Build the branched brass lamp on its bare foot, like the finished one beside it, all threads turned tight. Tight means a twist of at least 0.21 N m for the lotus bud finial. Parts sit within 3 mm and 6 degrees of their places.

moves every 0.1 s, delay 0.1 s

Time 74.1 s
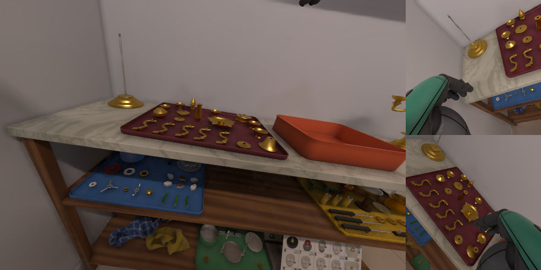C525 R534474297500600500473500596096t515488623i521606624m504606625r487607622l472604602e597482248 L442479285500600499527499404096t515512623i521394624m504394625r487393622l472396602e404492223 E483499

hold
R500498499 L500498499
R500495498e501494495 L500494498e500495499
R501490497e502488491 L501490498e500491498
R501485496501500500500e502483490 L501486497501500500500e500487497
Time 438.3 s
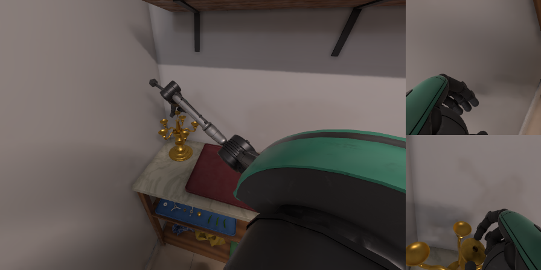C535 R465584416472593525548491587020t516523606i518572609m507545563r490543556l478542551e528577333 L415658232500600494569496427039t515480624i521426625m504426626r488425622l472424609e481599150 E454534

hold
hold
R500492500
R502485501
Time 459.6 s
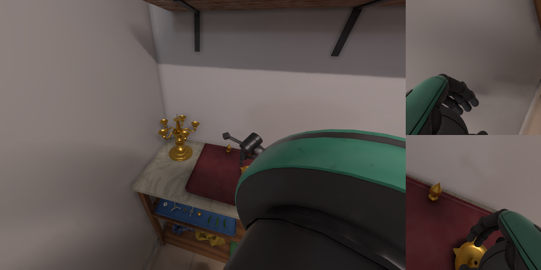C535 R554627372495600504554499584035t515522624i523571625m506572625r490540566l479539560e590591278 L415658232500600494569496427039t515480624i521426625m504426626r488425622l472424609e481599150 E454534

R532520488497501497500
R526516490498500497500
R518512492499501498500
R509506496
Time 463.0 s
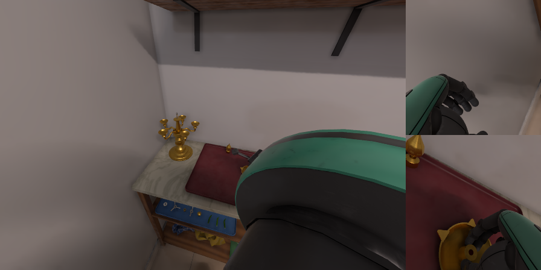C535 R568647371500600500556500583018t516530624i524564625m506563625r490540565l478539559e591591273 L415657232500600494569496427039t515480624i521426625m504426626r488425622l472424609e481598150 E454534

Rr500500497l501501497
Rt503531487m499482492r500500497
Rt503524491i499487496m500486494r500500497l501500498
Rm501486494r500500497l500500498
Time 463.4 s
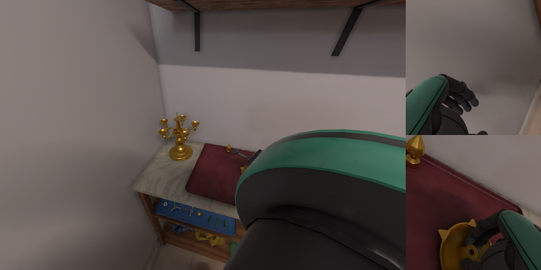C535 R567647371500600500556500583016t515531624i523563625m505562625r490540561l479540555e591591273 L415657232500600494569496427039t515480624i521426625m504426626r488425622l472424609e481598150 E454534

Rl500500498
Rr500501497l500500498
R500498500
R500489500l500501498
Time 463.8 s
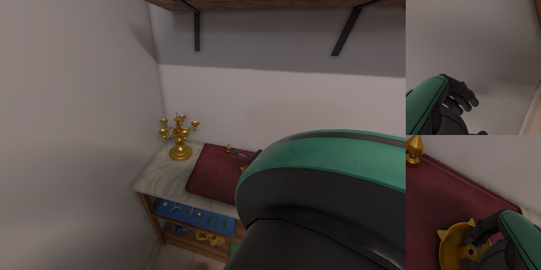C535 R568647371500600500556500583016t516531624i525562625m506563626r490540559l479540553e591591273 L415657232500600494569496427039t515480624i521426625m504426626r488425622l472424609e481598150 E454534

R499476500
R499463501t503528489i496486495m499484493r500501499l500501499
R498455502t503531487i496484494m499482492l500501499e506492507
R491454506t504534484i496482493m499481490r499501499e505492516
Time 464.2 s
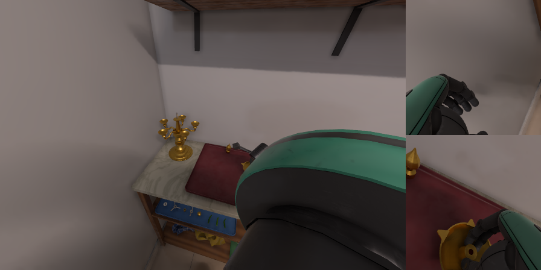C535 R567636371500600500556500583016t516532624i524563625m506563626r490541557l478541551e592590273 L415657232500600494569496427039t515480624i521426625m504426626r488425622l472424609e481598150 E454534

R482457512500499499500r499501499e501494526
R473463519500497499500r500502499e496496537
R466469524500497500500e493494544
R462473526500497500500e490492548
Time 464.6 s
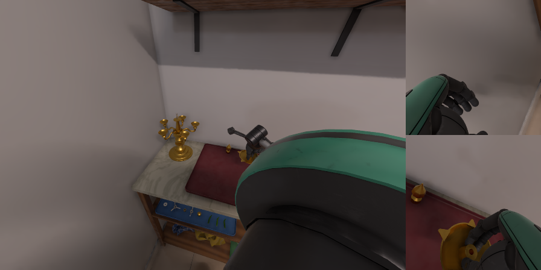C535 R559620377500600500554500584016t516532624i523563625m505562626r490543556l478541550e592588283 L415658232500600494569496427039t515480624i521426625m504426626r488425622l472424609e481598150 E454534

R461473527500497500500e488488549
R461474527500497500500
R461473527500497500500
R461473526500497500500
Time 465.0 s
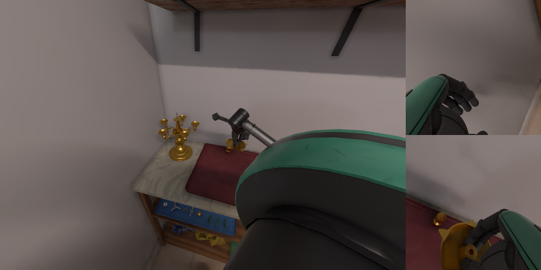C535 R542609389501600499550500587016t516532624i523563625m505562626r490543555l478541550e587583304 L415657232500600494569496427039t515480624i521426625m504426626r488425622l472424609e481598150 E454534

R461473526501497501500
R462474526501497501500
R462474527500497501500
R462474527500497500500
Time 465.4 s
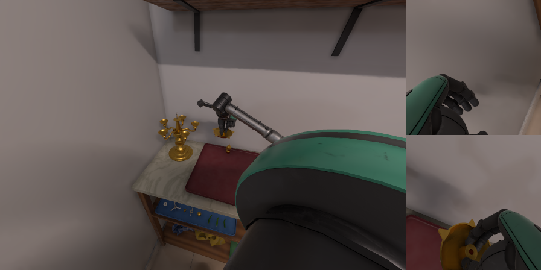C535 R526598400501600499546500589016t516532624i523563625m505562626r490543555l478541550e578573322 L415657232500600494569496427039t515480624i521426625m504426626r488425622l472424609e481598150 E454534

R461473527501496500500
R460473527501496501500
R459474527501496501500
R458474526501496501500
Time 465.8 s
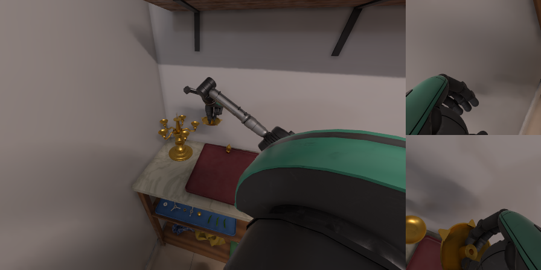C535 R510587412501600499542501591016t516532624i523563625m505562626r490543555l478541550e560569333 L415657232500600494569496427039t515480624i521426625m504426626r488425622l472424609e481598150 E454534

R458474526501496501500
R460474525501497500500t503533485
R462476523501497500500
R468480518501497500500
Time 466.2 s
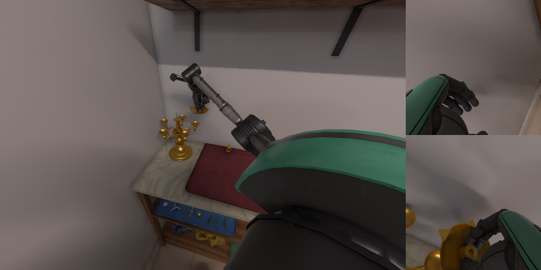C535 R494577423501600499539501592016t515532624i523563625m505562626r490543555l478541550e538562340 L415657232500600494569496427039t515480624i521426625m504426626r488425622l472424609e481598150 E454534

R476485513
R486492507
R494497502501499501500
hold
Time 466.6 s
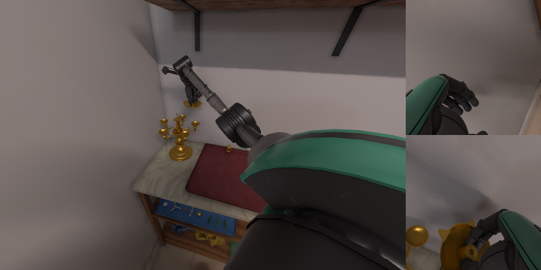C535 R486572428501600499537501593016t515532624i523563625m505562626r490543555l478541550e525554341 L415658232500600494569496427039t515480624i521426625m504426626r488425622l472424609e482598150 E454534

hold
hold
hold
R499498498
hold
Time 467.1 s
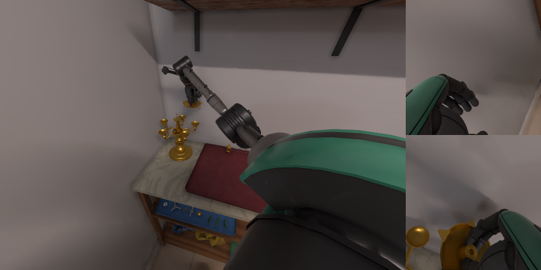C535 R485573428500600500536500593016t515532624i523563625m505562626r490543555l478541550e525554341 L415657232500600494569496427039t515480624i521426625m504426626r488425622l472424609e481598150 E454534

hold
hold
R491499493501500499500
R480499486502499499500
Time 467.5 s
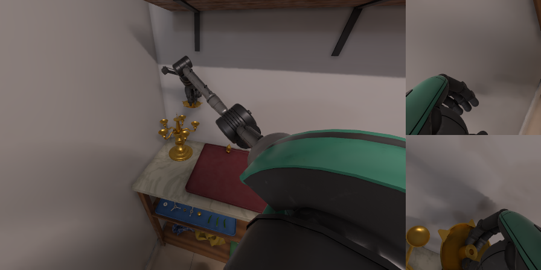C535 R485573427500600500536500593016t515532624i523563625m505563626r490543555l478541550e525554341 L415657232500600494569496427039t515480624i521426625m504426626r488425622l472424609e481598150 E454534

R473499483502499498500
R473499482502500498500
R473499482502500498500
R473500482502499499500
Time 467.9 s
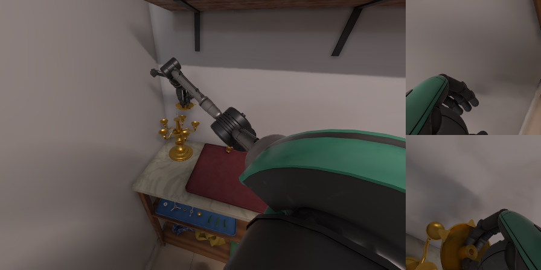C535 R474573420503600503535496593016t515532624i523563625m505562626r490543555l478541550e522557340 L415657232500600494569496427039t515480624i521426625m504426626r488425622l472424609e482598150 E454534

R477499485502499499500
R482500488m500480489e492499498
R489501493
R497502497
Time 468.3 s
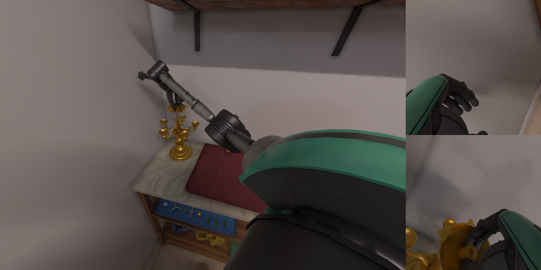C535 R465573415504600505535494594016t515531624i524563625m508563626r490543555l478541550e517558338 L415657232500600494569496427039t515480624i521426625m504426626r488425622l472424609e481598150 E454534

R500504499
R501504500
R501503500
R500502499t505535484i498484494
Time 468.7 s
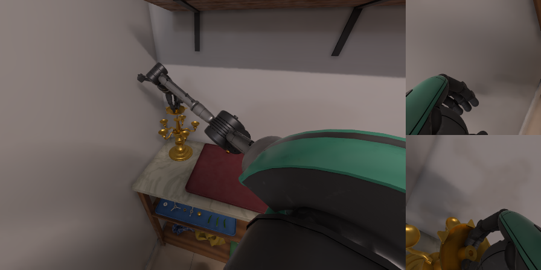C535 R465576414504600505535494594017t515530624i523561625m511562625r490543555l478541550e517559338 L415657232500600494569496427039t515480624i521426625m504426626r488425622l472424609e481598150 E454534

R500502499
hold
hold
hold
R501498501
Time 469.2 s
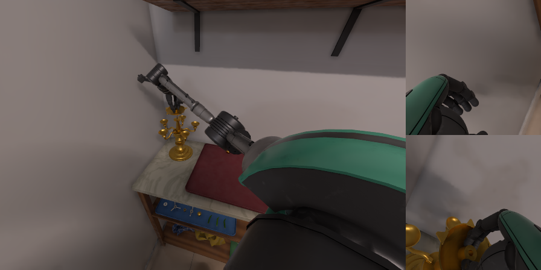C535 R465576415504600505535494594016t515530624i525561625m511563625r490543555l478541550e517559338 L415657232500600494569496427039t515480624i521426625m504426626r488425622l472424609e481599150 E454534

R501495501t506535484i496486494m494479489
R501495502498503501500
R502496502497505502500
hold
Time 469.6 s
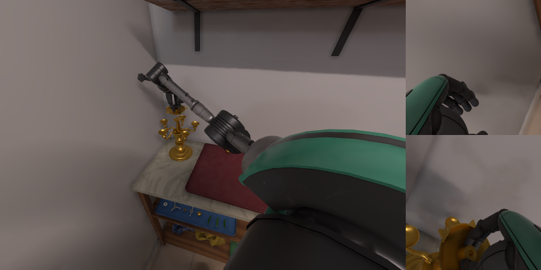C535 R465575415504600504536495593016t517530624i523561625m509562625r490543555l478541550e516558338 L415657232500600494569496427039t515480624i521426625m504426626r488425622l472424609e481598150 E454534

R500499499
R500500499i498484494m497481490
R500501500
R500502500
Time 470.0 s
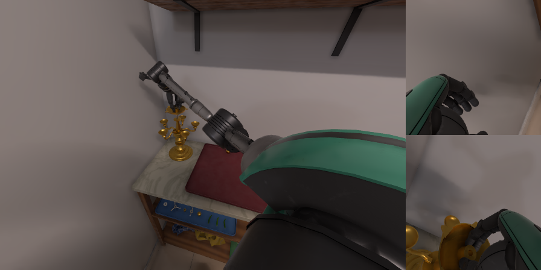C535 R466576415503600502539497592016t519530624i523562625m508561625r490543555l478541550e515557338 L415657232500600494569496427039t515480624i521426625m504426626r488425622l472424609e481598150 E454534

R500502499
hold
Rt501535484
hold
